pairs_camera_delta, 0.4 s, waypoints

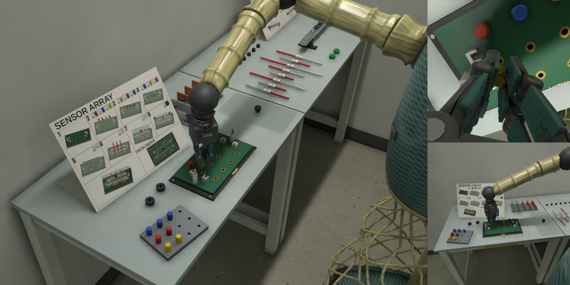R -33 52 1469, -2 78 63, 95 -17 24, 11. Camera 1058, 1 -77 -64

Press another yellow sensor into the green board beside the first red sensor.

position x=-1 y=+15 z=+12 rotation rx=+0.0 ry=+0.4 rz=+0.3 grip=-11
